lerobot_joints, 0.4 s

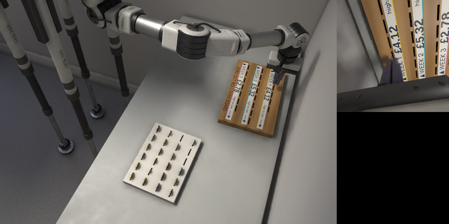R joints 10 97 -106 65 -77 79 132, 842 230 63, 0 0 -100, -98 -18 0, 2. Torso joints 609. Base. Camera 897 -682 978, -30 51 -81, 86 51 0
{"j1.pos": 10.4, "j2.pos": 97.5, "j3.pos": -105.7, "j4.pos": 65.2, "j5.pos": -76.5, "j6.pos": 79.0, "j7.pos": 132.2, "grip.pos": 2, "t1.pos": 608.9, "forward.pos": 0.0, "left.pos": 0.0, "turn_left.pos": 0.0}

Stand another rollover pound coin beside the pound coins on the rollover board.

{"j1.pos": 10.0, "j2.pos": 95.8, "j3.pos": -106.7, "j4.pos": 64.8, "j5.pos": -77.5, "j6.pos": 77.4, "j7.pos": 132.2, "grip.pos": 0, "t1.pos": 608.9, "forward.pos": 0.0, "left.pos": -0.2, "turn_left.pos": 0.0}
